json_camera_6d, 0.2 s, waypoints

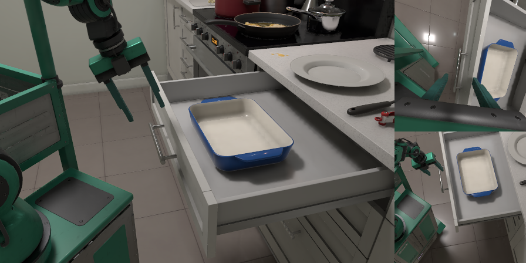R -132 -57 851, 33 76 56, 91 -42 4, 75. Camera 1108, 0 -86 -51
{"arm": {"position": [-0.132, -0.057, 0.851], "rotation": [-0.270, -0.495, 0.826, 0.905, -0.422, 0.043], "gripper": 0.075}}

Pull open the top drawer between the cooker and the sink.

{"done": true}
